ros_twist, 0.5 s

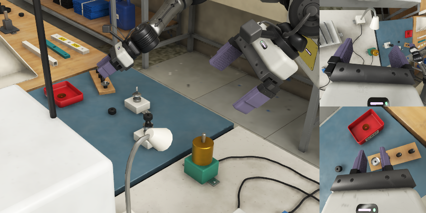R 655 -204 882, 81 10 -58, 13 -99 0, 35. L 377 408 1152, 68 -7 -73, 27 -90 34, 94. Base. Camera 540 1034 1490, -5 -85 -52, -100 5 1

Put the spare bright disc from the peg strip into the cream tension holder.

right_twist: {linear: {x: -0.003, y: 0.000, z: -0.010}, angular: {x: 0.00, y: 0.00, z: 0.00}}
right_gripper: {position: 0.035}
left_twist: {linear: {x: 0.000, y: 0.000, z: 0.000}, angular: {x: 0.00, y: 0.00, z: 0.00}}
left_gripper: {position: 0.094}
cmd_vel: {linear: {x: 0.000, y: 0.000}, angular: {z: 0.000}}
